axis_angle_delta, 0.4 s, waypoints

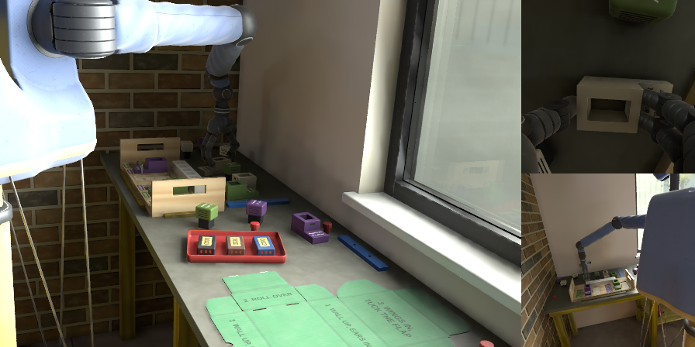R 940 -10 912, 0 0 -100, -93 36 0, 66, tips 0 -44 177, 15 44 178, -15 44 178. Base. Camera -875 -1302 1518, 82 50 -28, 53 -84 6

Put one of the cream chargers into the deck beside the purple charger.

position: -0.1 0.0 5.2; gripper: 5.1; thumb: 0.0 2.6 -0.6; index: 0.0 -2.2 -0.4; middle: 0.0 -2.2 -0.4
base: 0.0 0.0 0.0
